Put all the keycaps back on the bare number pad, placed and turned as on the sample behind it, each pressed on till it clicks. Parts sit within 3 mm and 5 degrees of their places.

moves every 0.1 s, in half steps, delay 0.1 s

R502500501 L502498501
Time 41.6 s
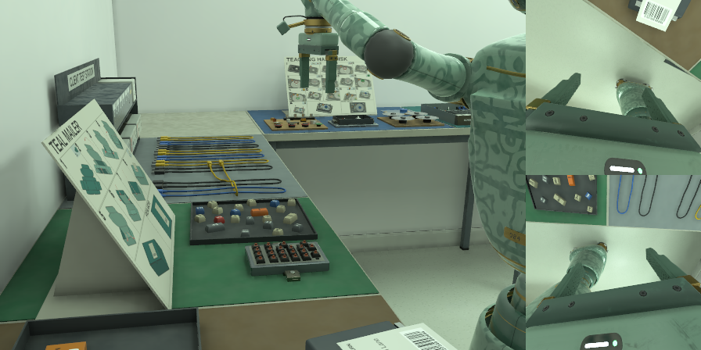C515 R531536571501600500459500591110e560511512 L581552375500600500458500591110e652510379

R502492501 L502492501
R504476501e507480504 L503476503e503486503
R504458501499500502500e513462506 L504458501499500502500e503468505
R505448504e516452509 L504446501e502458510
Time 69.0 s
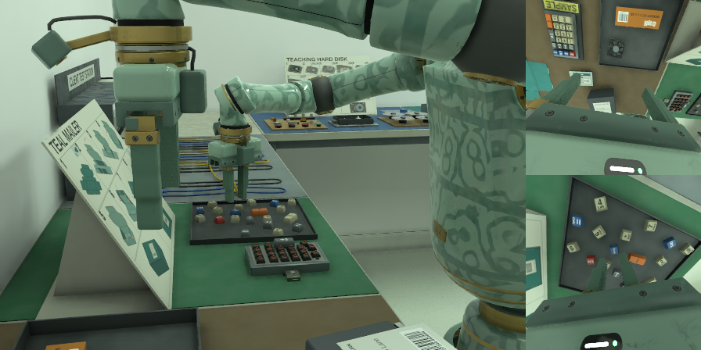C515 R485590527500600500577500564025e536539578 L475538369500600500496500600110e544497353

R500508503
hold
R500502500
hold
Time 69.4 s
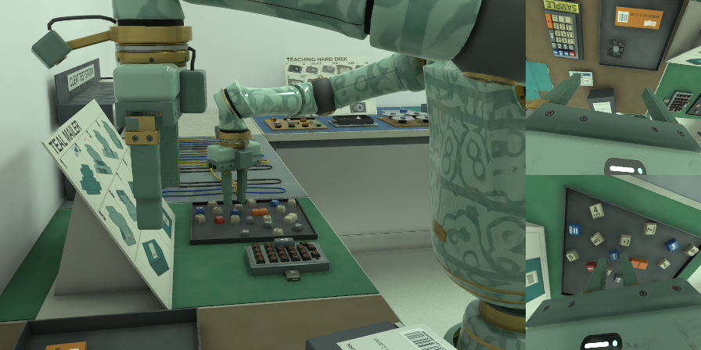C515 R484592528500600501579500561025e536540578 L475538369500600500496500600110e544497353

hold
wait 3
R503508503
R503516503
R503522503
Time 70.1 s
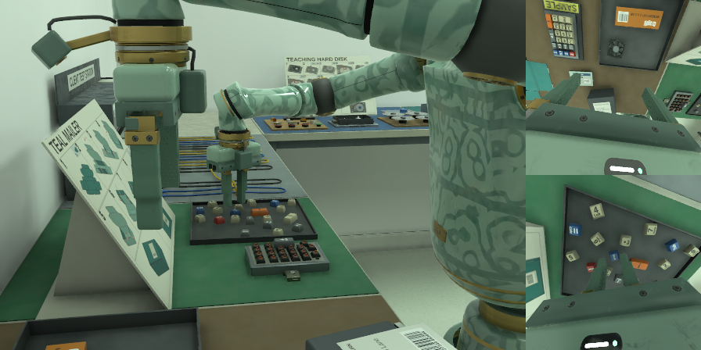C515 R484593529500600501579500561025e536540578 L475538369500600500496500600110e544497353

R502522501
R502520501
R500512500499500502500
hold
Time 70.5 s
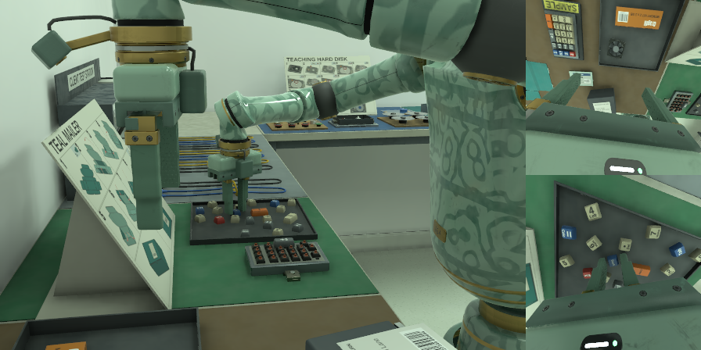C515 R485598529500600501579499561025e537542578 L475538369500600500496500600110e544497353

hold
hold
R501500498500500500488
hold
hold
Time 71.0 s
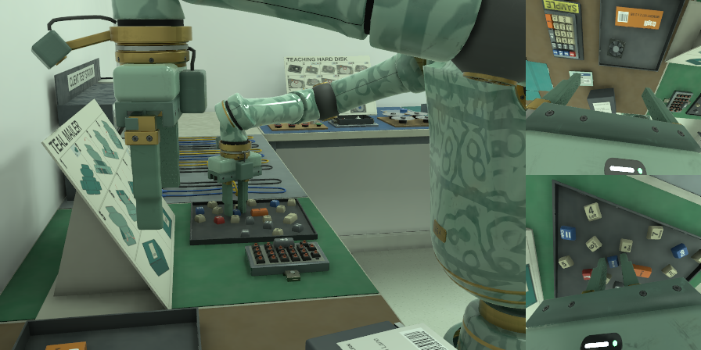C515 R485599529500600500579500561017e538543578 L475538369500600500496500600110e544497353

hold
R501490498500500500495
R502476491
R506464478500490500500
R510458464500472500500
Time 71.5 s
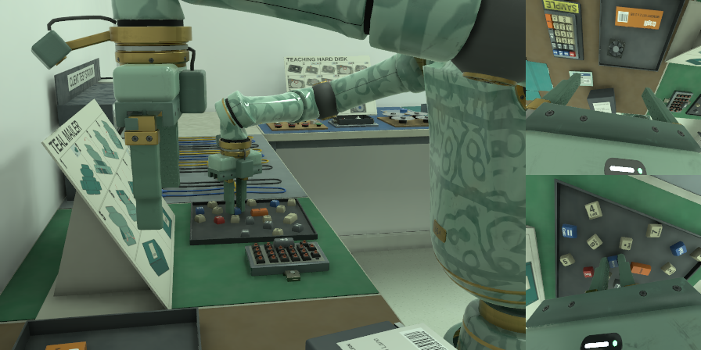C515 R485597528500600500579500561017e537542578 L475538369500600500496500600110e544497353

R513462452501450498500
R512468444501430498500e477500469
R513474440500416500500e478508465
R515480441500408500500e479510463
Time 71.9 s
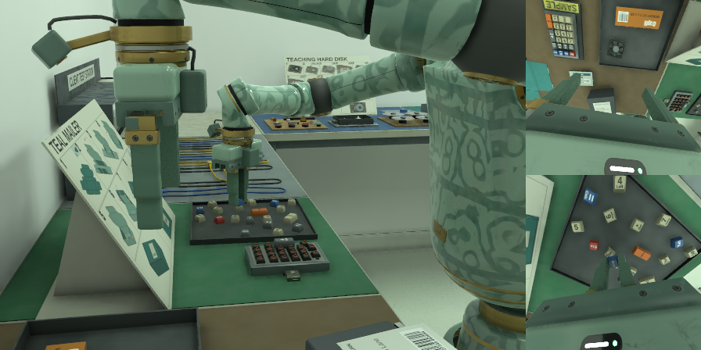C515 R487589519500600500554500584017e533540574 L475538369500600500496500600110e544497353

R516482439500404500500e479510460
R515486438502406501500e480512456
R515490438502406501500e481514452
R515492438501406498500e483516450
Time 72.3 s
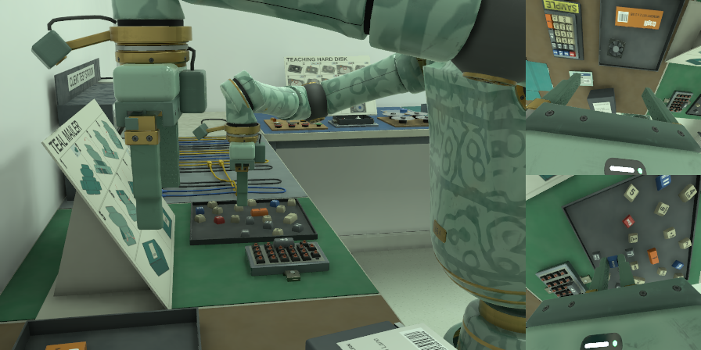C515 R490585506500600500489500599017e529542565 L475538369500600500496500600110e544497353

R515494438501406498500e485518447
R516496437502406501500e488520444
R516498437502406501500e491522444
R516502437500404500500e493526441
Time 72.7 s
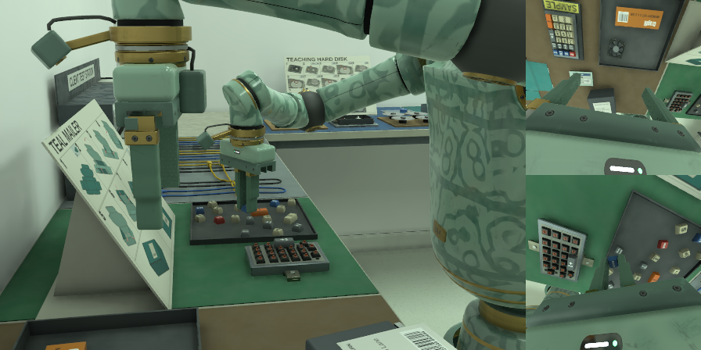C515 R492584492500600500428500569017e525546554 L475538369500600500496500600110e544497353

R513506440500410500500e498522445
R513510442500416500500e498512451
R511512454502432501500e500512460
R508514470502454501500
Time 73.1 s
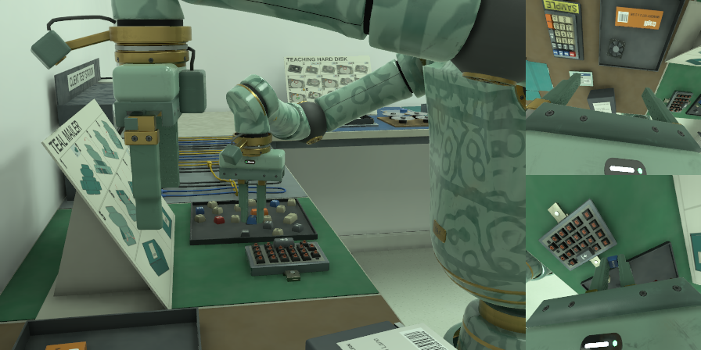C515 R495585479501600500400501509017e524549542 L475538369500600500496500600110e544497353

R505512483500474500500
R502508491
R503504497499498502500
R503502500
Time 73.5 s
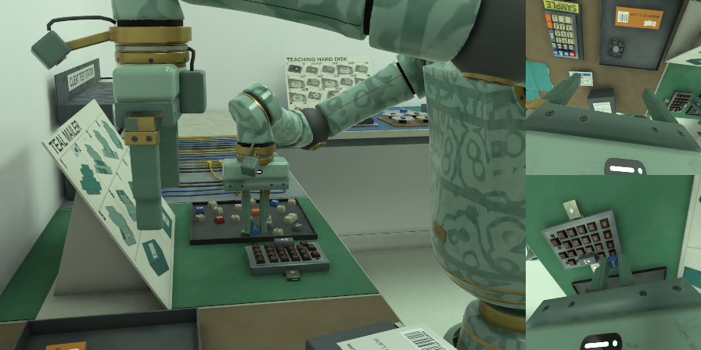C515 R496588475500600500401501486017e525552537 L475538369500600500496500600110e544497353

hold
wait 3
R500500500
hold
hold
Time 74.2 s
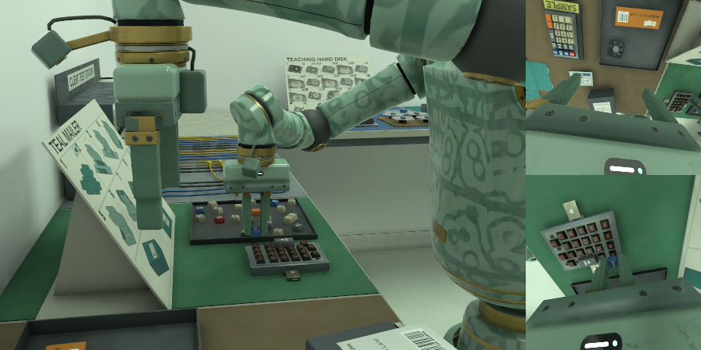C515 R496589475500600500401500486017e525553538 L475538369500600500496500600110e544497353

hold
R503508500
R501518498
R501520498
R500516500
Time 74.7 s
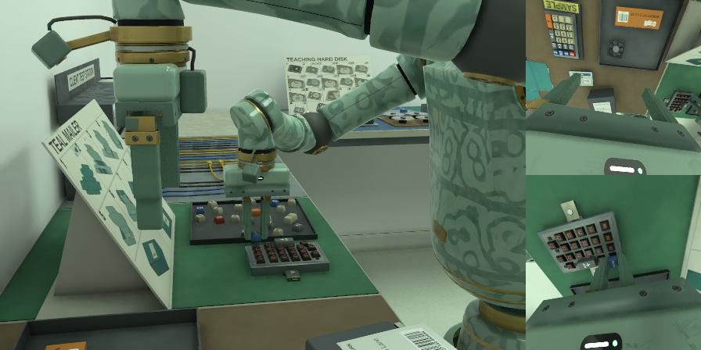C515 R496591474500600500401500486017e526554537 L475538369500600500496500600110e544497353

R503510500
R503506500
hold
hold
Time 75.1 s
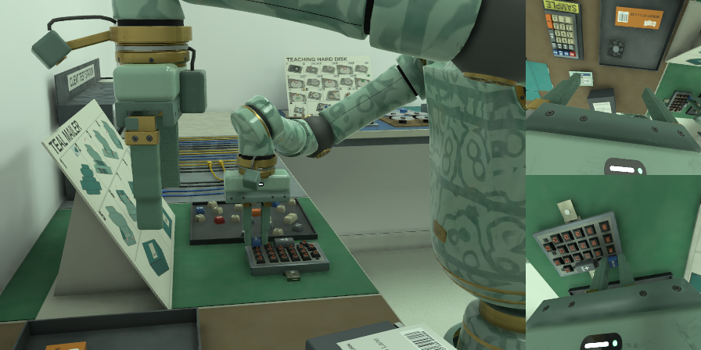C515 R496593474500600500401500486017e527556537 L475538369500600500496500600110e544497353

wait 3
R500498500500498500510
R500498500500498500503
R500494500500500500500
R502488501
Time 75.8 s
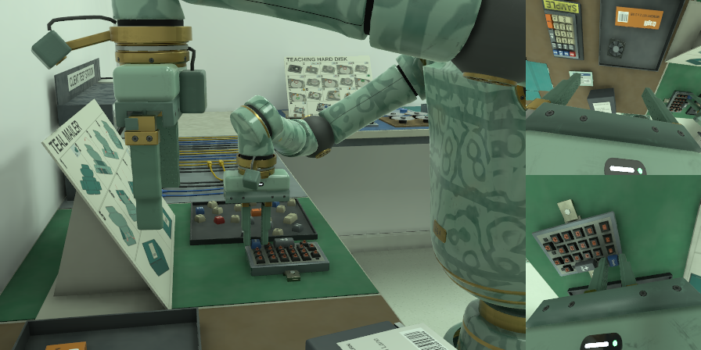C515 R496593474500600500401500485020e527556537 L475538369500600500496500600110e544497353

R502486501
hold
hold
hold
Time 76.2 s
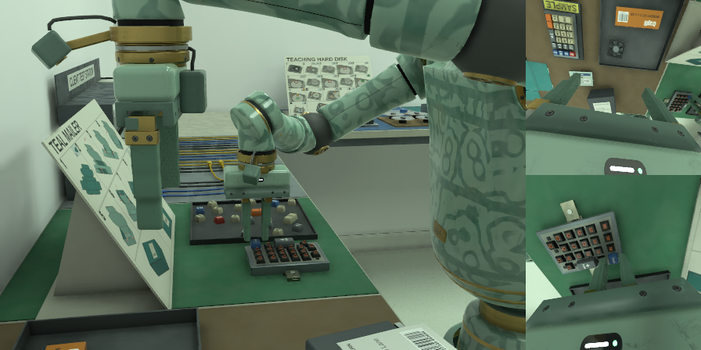C515 R496591474500600500401500486020e526554537 L475538369500600500496500600110e544497353

R502498501500500500479
hold
hold
hold
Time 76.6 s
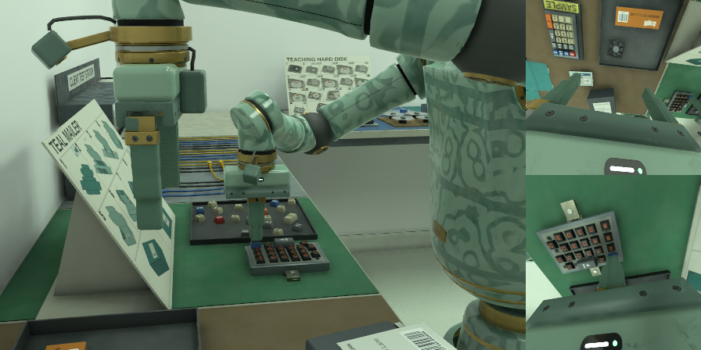C515 R497591474500600500401500486000e526554537 L475538369500600500496500600110e544497353

R500502500
R500508500
R500512500
R500510500500496500500
R500516500
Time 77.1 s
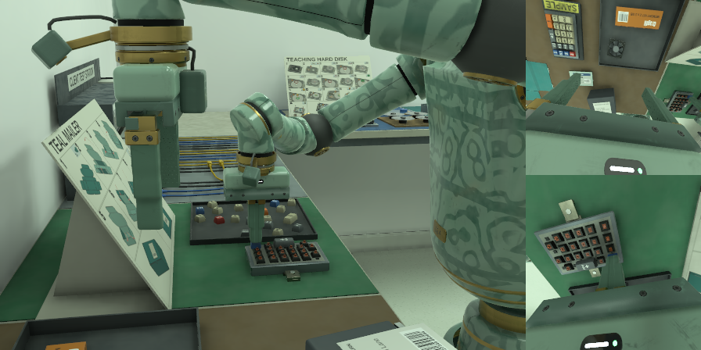C515 R496592474500600500401500486000e527555537 L475538369500600500496500600110e544497353

R500522500
R502526501e515524495
hold
R500518500
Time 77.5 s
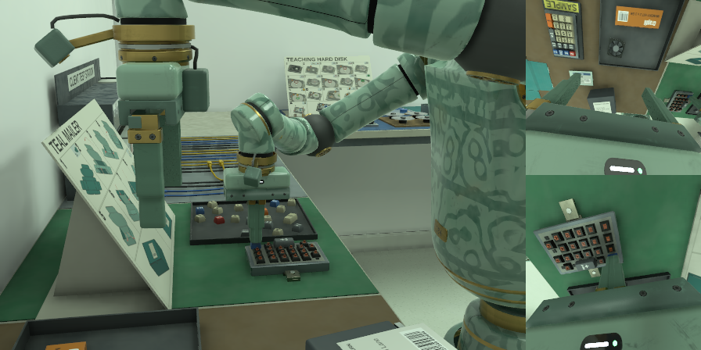C515 R496592474499600500401499484000e527556537 L475538369500600500496500600110e544497353

R500506500
R500494500
R500480500500498500500
R503476500
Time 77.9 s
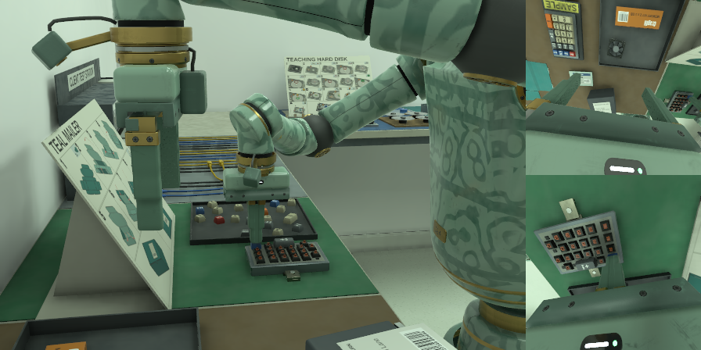C515 R496592474500600500401500484000e527555537 L475539369500600500496500600110e544497353

R503484500
hold
hold
R501488514500502500525
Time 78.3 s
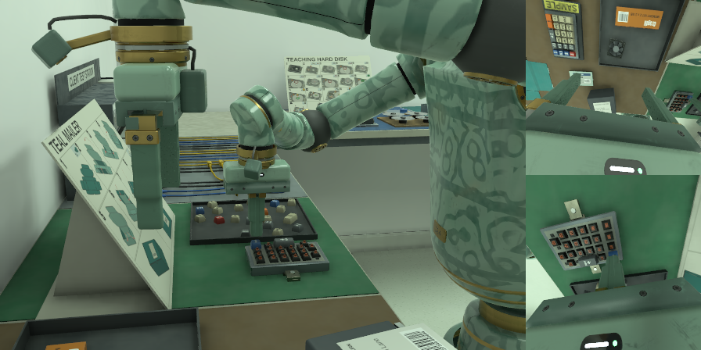C515 R496589474500600500401500483000e525553537 L475538369500600500496500600110e544497353

R502478531500504500500
R501476559500518500500
R503482585498536499500e509484580
R502488606498558499500e522484599
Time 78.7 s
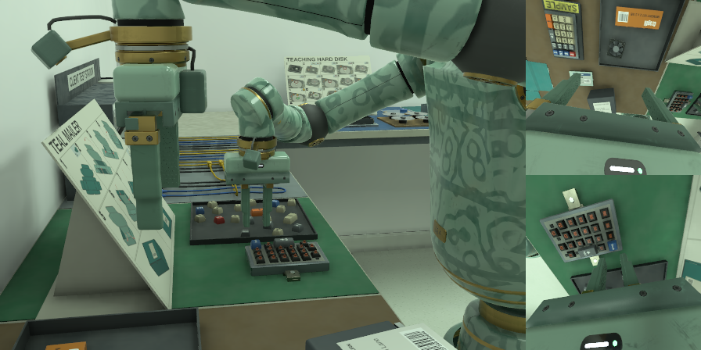C515 R497586481500600500401500489025e525550544 L475538369500600500496500600110e544497353

R503496620500576500500e532482608
R502502622500586500500e539480607
R503510617498592499500e547482598
R502514606498594499500e549484583
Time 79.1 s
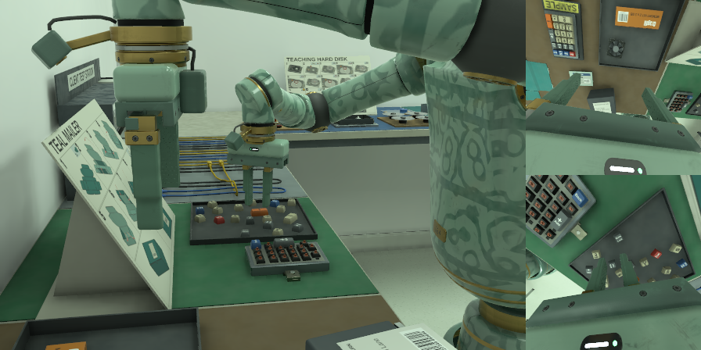C515 R497584504499600500408499539025e531546566 L475538369500600500496500600110e544497353

R502518592500592500500e547486568
R502522574500586500500e540490551
R502524555498576499500e531496535
R501520535498554499500
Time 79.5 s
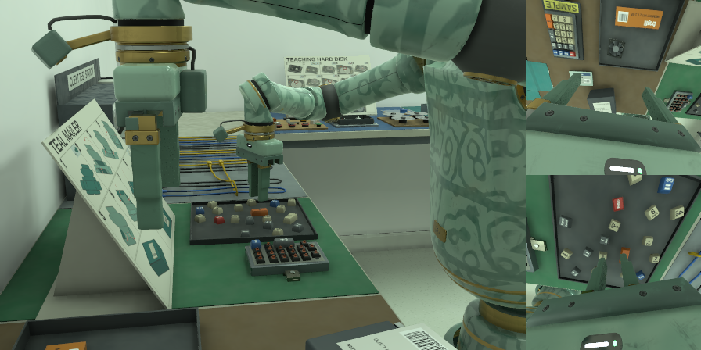C515 R497588524499600500452500588025e541544581 L475538369500600500496500600110e544497353

R501516520501534498500
R501510508
R502506504500504500500
R502504501
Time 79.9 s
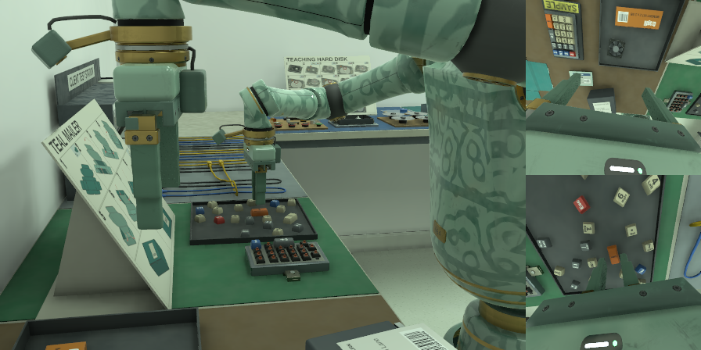C515 R498592529500600500479500598025e544544584 L475538369500600500496500600110e544497353

hold
hold
hold
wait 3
R500510500
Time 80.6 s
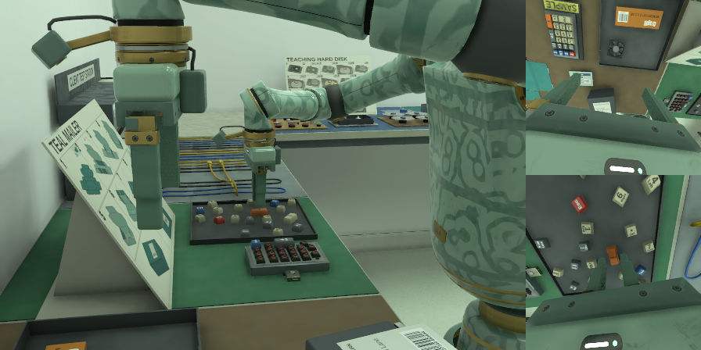C515 R498592529500600500479500598025e544544584 L475538369500600500496500600110e544497353

R500518500
R503522500
R501522498
R500518500
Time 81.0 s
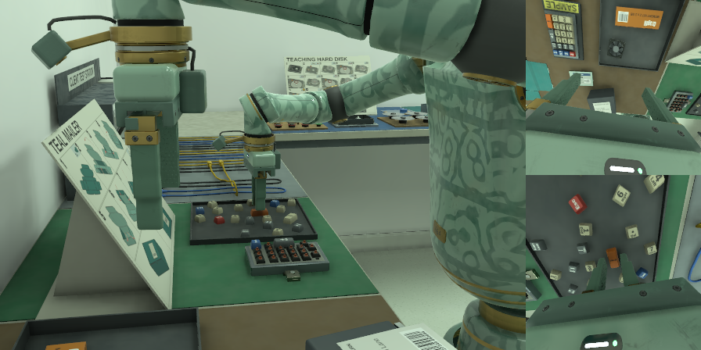C515 R498596529500600500479500598025e545546584 L475538369500600500496500600110e544497353

R500512500
hold
hold
hold
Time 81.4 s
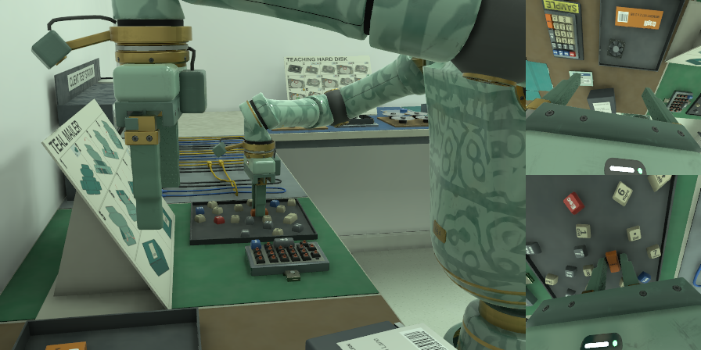C515 R498599529500600500479500598025e546547583 L475538369500600500496500600110e544497353

R502500501500500500488
hold
hold
hold
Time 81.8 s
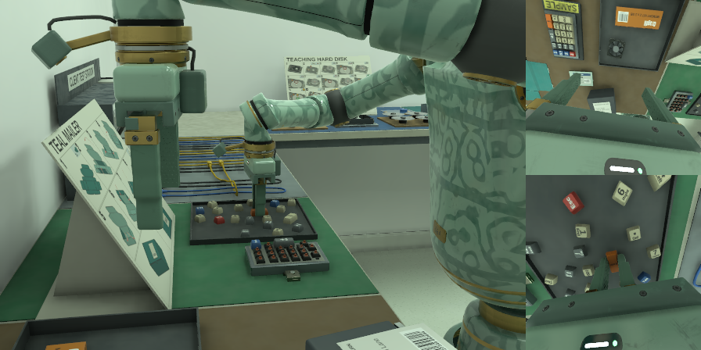C515 R498599530500600500479500598017e546547583 L475538369500600500496500600110e544497353

R503490497
R505474491500498500495
R509464481502488501500
R514462469502472501500
R517466459500450500500
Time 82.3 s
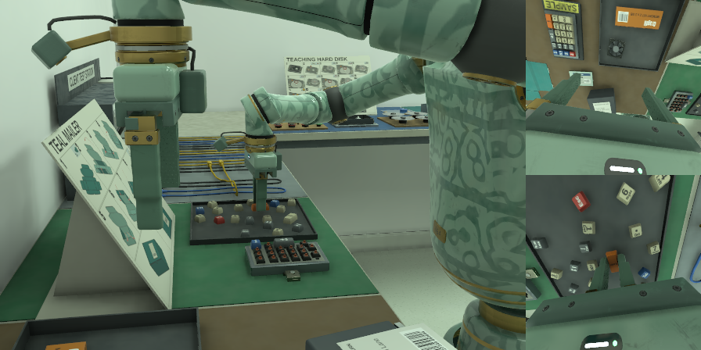C515 R498594528500600500476500597017e544545583 L475538369500600500496500600110e544497353

R518472455501428498500e480504477
R521476452501412498500e480510472
R522480450500406500500e480512469
R522484450500404500500e481514467
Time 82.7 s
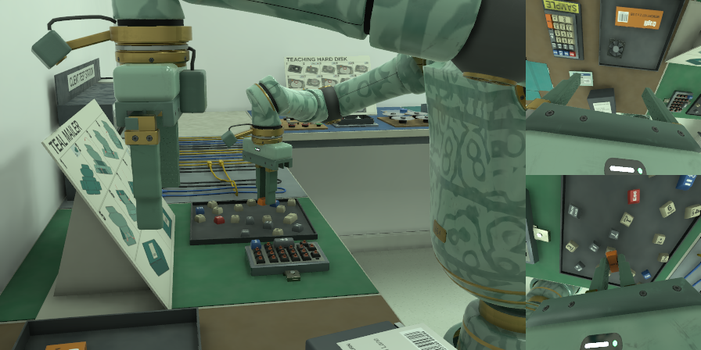C515 R502588518500600500433500574017e540545578 L475538369500600500496500600110e544497353

R521486449500404500500e479514463
R521488449500402500500e479516460
R522490450502404501500e482518457
R524492449502402501500e482512457
